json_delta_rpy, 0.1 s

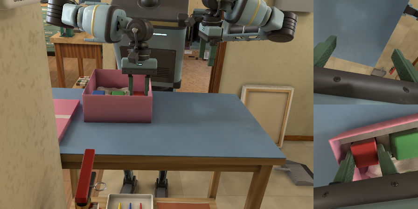R 525 25 86, 15 2 -99, 16 -99 0, 39. L 350 248 182, 0 1 -100, -97 -24 0, 101. Base. Camera 1311 146 434, -90 -7 -43, -10 99 5

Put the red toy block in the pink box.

{"right": {"grip": 0.49}}
